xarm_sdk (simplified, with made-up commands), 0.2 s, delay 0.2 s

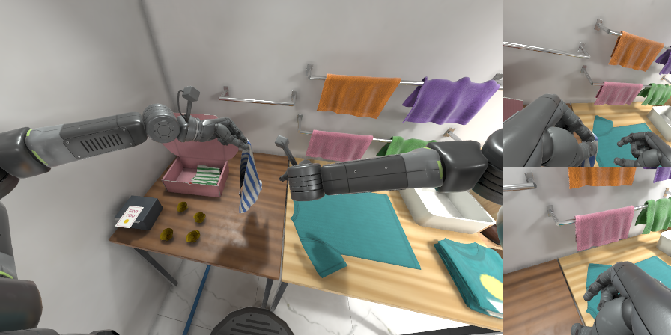R 506 -49 1014, 42 41 -81, 70 -71 0, 21, tips 15 22 124, 15 71 126, 7 44 69, -10 41 62, -21 40 56. L 495 90 1133, -8 -80 -59, -100 9 0, 0, tips 13 -41 125, 17 -52 126, 6 -45 63, -10 -43 56, -22 -41 51. Base. Head 8 42. Camera 82 13 1433, 72 10 -68, 14 -99 0
right.set_servo_cartesian([506.0, -49.3, 1014.0, 179.9, -36.2, 44.4])
right.set_gripper_position(183)
right.move_thumb(14.8, 22.0, 124.2)
right.move_index(14.7, 71.4, 125.6)
right.move_middle(6.7, 44.1, 69.4)
right.move_ring(-10.2, 40.6, 61.8)
right.move_little(-21.4, 39.9, 56.0)
left.set_servo_cartesian([495.1, 90.2, 1133.4, 179.7, -53.7, -95.0])
left.set_gripper_position(0)
left.move_thumb(12.8, -41.3, 124.9)
left.move_index(16.5, -51.7, 125.7)
left.move_middle(6.4, -44.9, 63.0)
left.move_ring(-10.4, -43.2, 55.7)
left.move_little(-21.8, -41.4, 51.1)
base.move(0.0, 0.0, 0.0)
head.move(8.0, 42.1)

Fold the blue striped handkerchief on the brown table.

right.set_servo_cartesian([506.4, -51.7, 1015.9, 179.7, -37.0, 44.6])
right.set_gripper_position(200)
right.move_thumb(14.7, 20.8, 124.3)
right.move_index(14.4, 72.2, 125.7)
right.move_middle(6.0, 44.3, 72.8)
right.move_ring(-10.1, 40.5, 64.4)
right.move_little(-21.4, 39.9, 58.2)
left.set_servo_cartesian([495.0, 90.4, 1134.0, 179.7, -53.7, -95.0])
left.move_thumb(16.1, -54.2, 120.7)
left.move_index(18.3, -40.2, 122.0)
left.move_middle(6.4, -44.9, 62.9)
left.move_ring(-10.6, -43.5, 55.3)
left.move_little(-21.3, -41.4, 51.2)
base.move(0.1, 0.0, 0.0)
